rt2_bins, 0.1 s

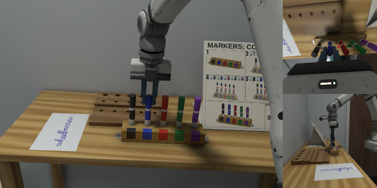R 600 154 125, -1 0 -100, -6 -100 0, 18. Base. Camera -69 219 463, 90 -6 -43, -4 -100 4

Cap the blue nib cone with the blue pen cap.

0 128 128 128 128 128 128 186 128 128 128
